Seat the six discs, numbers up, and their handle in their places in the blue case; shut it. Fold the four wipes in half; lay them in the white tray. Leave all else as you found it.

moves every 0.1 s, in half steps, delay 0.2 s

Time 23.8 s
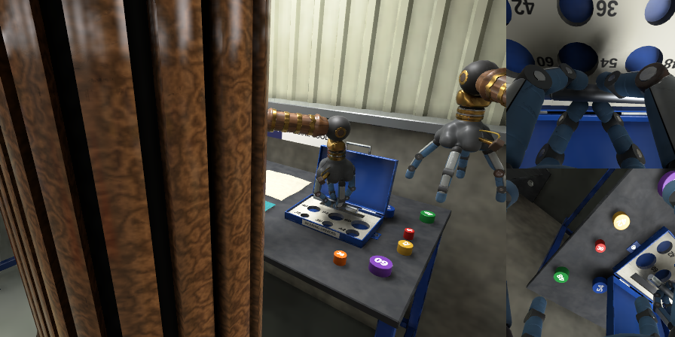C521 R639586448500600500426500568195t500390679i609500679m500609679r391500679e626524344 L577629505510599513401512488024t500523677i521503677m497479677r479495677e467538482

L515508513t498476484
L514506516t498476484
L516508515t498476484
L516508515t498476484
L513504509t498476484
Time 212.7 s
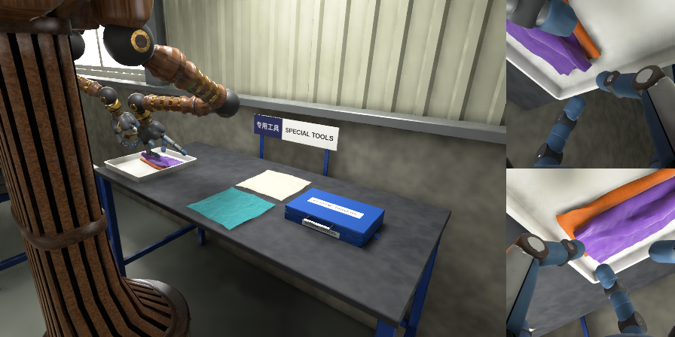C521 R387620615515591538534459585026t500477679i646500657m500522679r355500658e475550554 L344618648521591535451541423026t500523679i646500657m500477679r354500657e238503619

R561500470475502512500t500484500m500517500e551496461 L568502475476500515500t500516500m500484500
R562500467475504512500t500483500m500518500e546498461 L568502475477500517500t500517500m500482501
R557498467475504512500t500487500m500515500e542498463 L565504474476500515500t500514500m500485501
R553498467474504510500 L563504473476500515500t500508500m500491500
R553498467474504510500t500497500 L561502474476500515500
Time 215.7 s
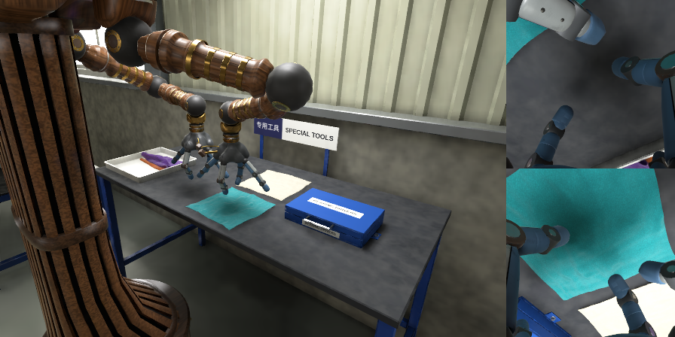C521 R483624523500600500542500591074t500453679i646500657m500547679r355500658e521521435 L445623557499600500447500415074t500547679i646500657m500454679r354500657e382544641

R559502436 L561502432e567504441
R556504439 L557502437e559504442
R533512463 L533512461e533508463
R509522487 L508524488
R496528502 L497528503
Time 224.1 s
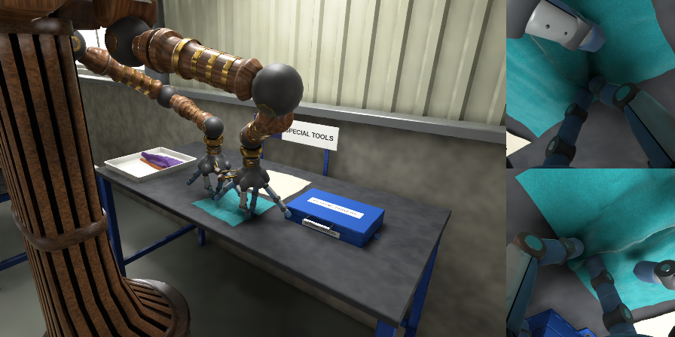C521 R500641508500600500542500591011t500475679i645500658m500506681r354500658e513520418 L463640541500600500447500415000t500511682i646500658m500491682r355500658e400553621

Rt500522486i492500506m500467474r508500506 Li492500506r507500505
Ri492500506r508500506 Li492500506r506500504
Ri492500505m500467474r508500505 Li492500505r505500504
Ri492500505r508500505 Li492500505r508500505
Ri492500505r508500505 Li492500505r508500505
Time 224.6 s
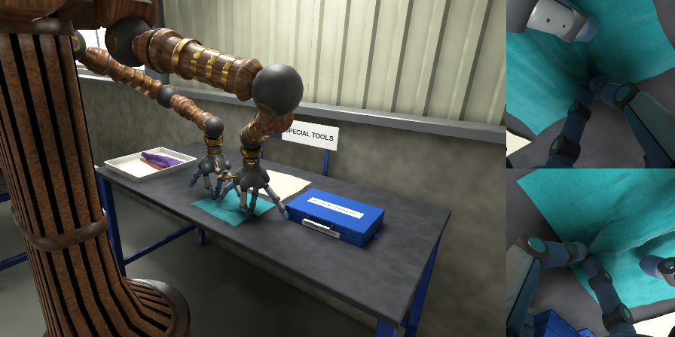C521 R500641508500600500542500591000t500480677i636500665m500498677r364500666e513520418 L463640541500600500447500415000t500512683i636500665m500494682r366500668e400553621

Ri493500504r508500505 Li492500505r505500503
Ri493500504r509500505 Li492500504r505500503
Ri493500504r509500504 Li492500504r504500502
Rr507500503 Li493500504
Ri494500503 Lr502500501
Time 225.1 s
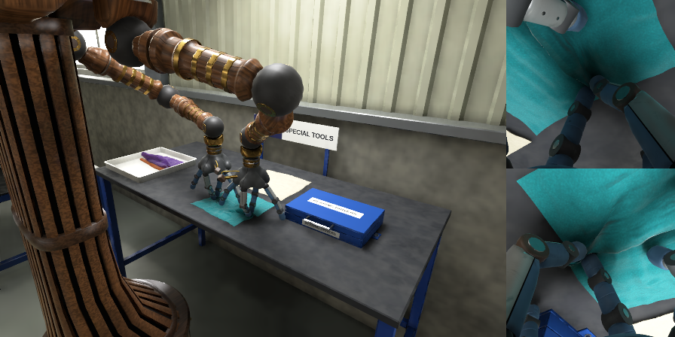C521 R500641508500600500542500591000t500480677i624500672m500498677r377500674e513520418 L463640541500600500447500415000t500512683i624500673m500494682r375500673e400553621

Ri495500503 Li496500502r503500501
Rr501500501
L497502497r503500501
R497492499 L497498497r503500501
R497488499 L495492498r503500501
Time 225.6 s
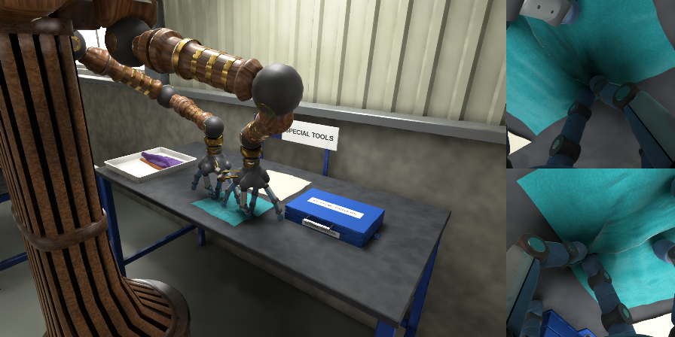C521 R500641508500600500542500591000t500480677i616500677m500498677r384500676e513520418 L463640541500600500447500415000t500512683i616500677m500494682r381500676e400553621

R498486501 L495488498m500543467
R498484501 L498484501
R496476500 L501478502
R495472498 L499472503
R497470497 L498470501e509484505
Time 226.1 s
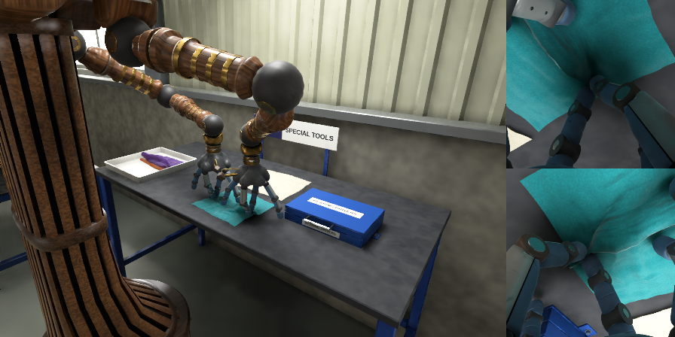C521 R500638508500600500542500591000t500480677i616500677m500498677r384500677e513519417 L463638541500600500447500415000t500512683i615500677m500494682r384500677e400553622

R497476497 L498476501e508486503
R497486499 Le506492499
hold
L497498499
L497498499
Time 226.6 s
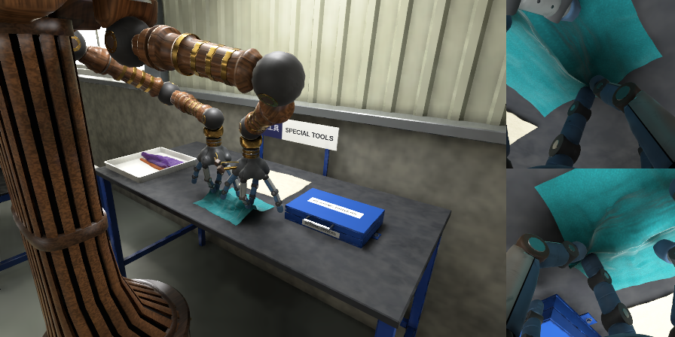C521 R500632508500600500542500591000t500480677i616500677m500498677r384500677e513515416 L464632541500600500447500415000t500512683i615500677m500494682r384500677e401550623

R496492502 L497490499
R496474502498500501500 L496474502498500501500
R496462502496498502500 L495458504496500502500
R495458504496498502500 L495454504496498502500
R495456504496500502500 L498454505496498502500e504480509
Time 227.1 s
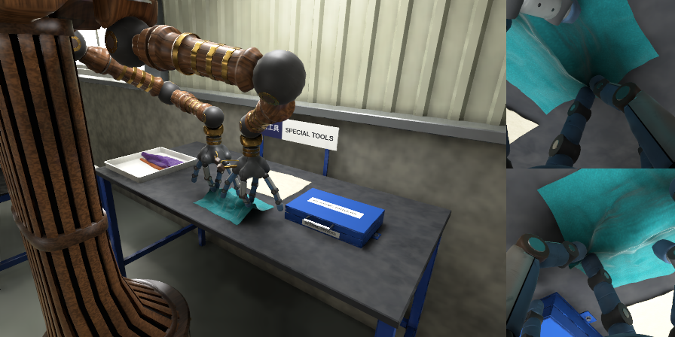C521 R500630508500600499542501591000t500480677i616500677m500498677r384500677e514513416 L464630541500600500447500415000t500512683i615500677m500494682r384500677e401549624

R496458502496500502500 L497454503e507476510
R494456505496498502500e512466517 L493452508497500503500e501480513
R487452515496498502500e517466527 L487450515495498504500e493482519
R484446523494500501500 L484448523495498502500
R480446524495500502500 L480446524495500502500
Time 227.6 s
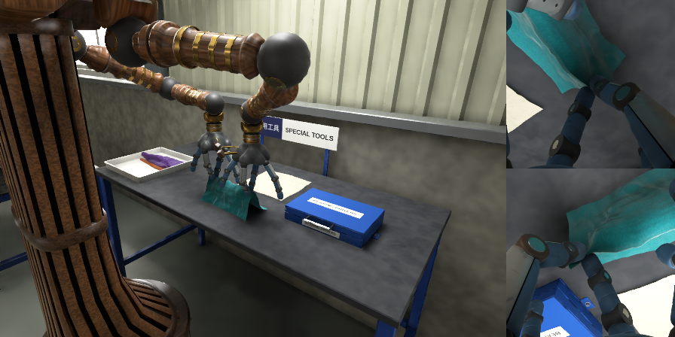C521 R499619509498600496541504591000t500480677i615500677m500498677r384500677e516505418 L463617542498600496448496415000t500512683i615500677m500494682r384500677e401544627

R480446523495498502500 L480446524495500504500
R481446522495498502500 L481446522495498504500
R473458532495498502500 L472456530e476482529
R455478551 L454478549498498501500e451488542
R439494568498500501500 L439496563497500503500e428500550
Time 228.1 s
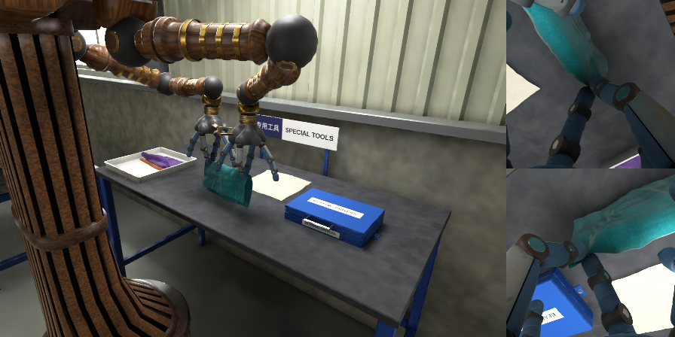C521 R495604515496600491540509591000t500480677i615500677m500498677r384500677e521496427 L458603548495600491449490414000t500512683i615500677m500494682r384500677e395540634

R434500572496500502500 L432500568497500503500e420504550
R434500572 L432500568e416504547
R436498571 L434498568499500503500e414500544
R435498569498498501500 L433498566e411498541
R437500569 L433500566499500503500e409494537
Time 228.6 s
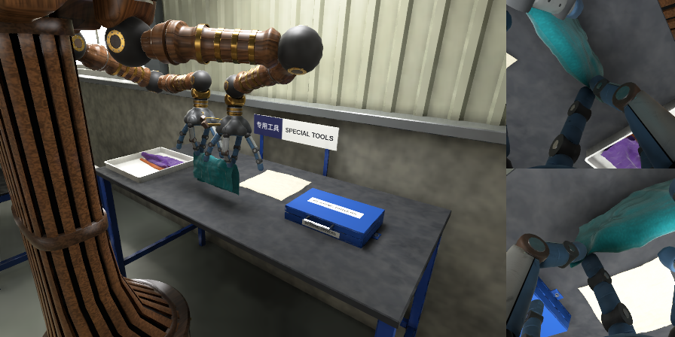C521 R480602532495599488539513591000t500480677i615500677m500498677r384500677e528501451 L444600565494599489450488414000t500512683i616500677m500494682r384500677e376539647

R437500569499500503500 L434500568e406490534
R436498571499500503500 L434498568497498503500e403490529
R436500571 L434498568e403490523
R435500569498500501500 L434500568e403490518
R437498569 L434500568499500503500e403486514
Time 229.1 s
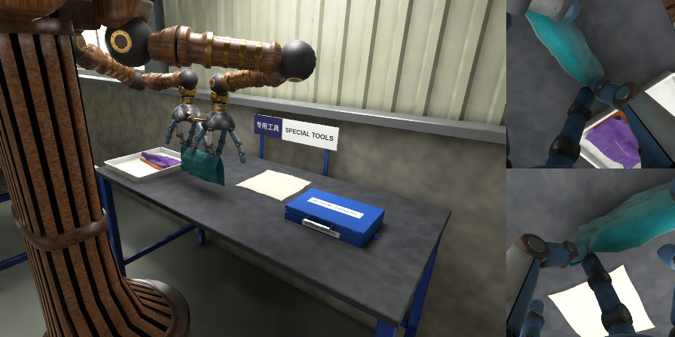C521 R465602549494599487539515591000t500480677i615500677m500498677r384500677e530509481 L428600581494599488450486414000t500512683i616500677m500494682r384500677e350537657

R437498569498498501500 L435498565e403484509
R437498569 L435498565499500503500e403482505
R437500569 L435500565499500503500e405482499
R437500569501500502500 L436500567499498503500e408478496
R439500568499500503500 L436498567499498503500
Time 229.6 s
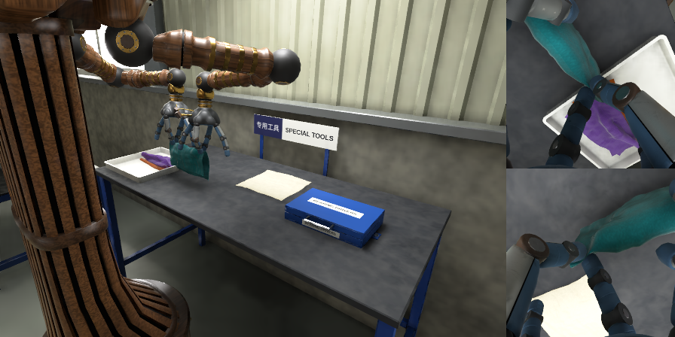C521 R446602571494598484538517591000t500480677i615500677m500498677r384500677e523513510 L408600602492599486451484414000t500512683i616500677m500494682r384500677e322534660

R439500568e453506585 L436498567499500503500
R439498568500500500500 L437498564499500503500
R439498568498500501500 L437498564499500503500
R440500567 L437498564499500503500
R440498567501498502500e443506568 L437498564499498503500
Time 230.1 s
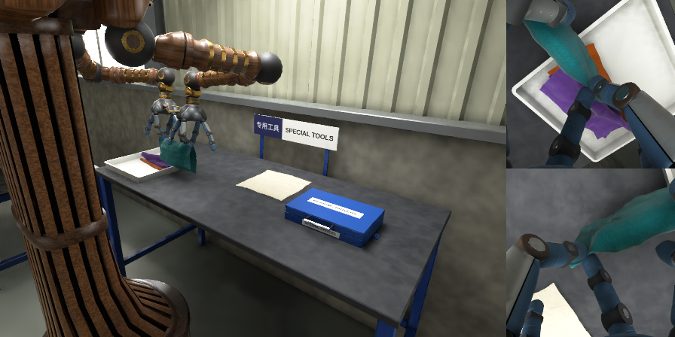C521 R429602590493598482538519591000t500480677i615500677m500498677r384500677e511516534 L391600621491598484452481414000t500512683i616500677m500494682r384500677e296528657

R440498565501498502500e439502568 L437498564499498503500
R437498551501500502500e442502560 L437498549
R432500516 L432500516
R430500486 L430500486500500500500e435486464
R429500475 L430500477
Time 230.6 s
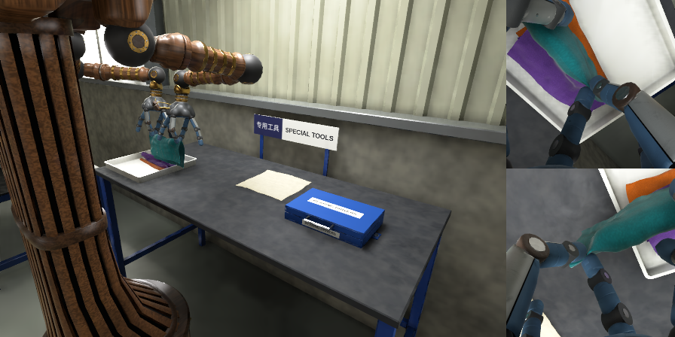C521 R412602608492598480537522590000t500480677i615500677m500498677r384500677e494518553 L373600638490598482453479414000t500512683i616500677m500494682r384500677e276523650

R430500477 L428500478
R429502480 L429500480
R427502481e457506531 L429500480
R429502480 L429502480
R429500480 L429500480
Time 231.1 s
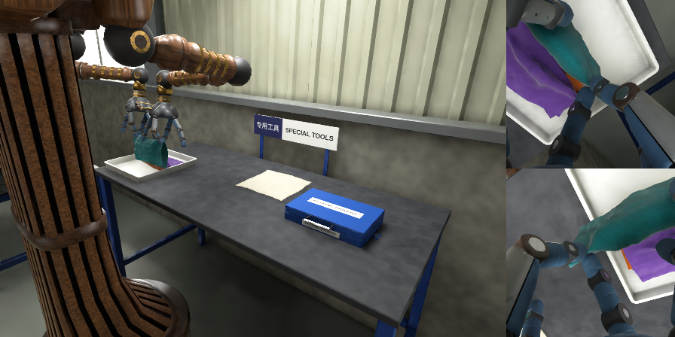C521 R393602604492598481537521591000t500480677i615500677m500498677r384500677e485521561 L353601634491598482452480414000t500512683i616500677m500494682r384500677e257520637

R428500478 L429500480
R437502478 L438502480
R454506481e466504518 L454506481e470474468
R468508484 L468508484e483456488
R475508485 L474510486e489446496
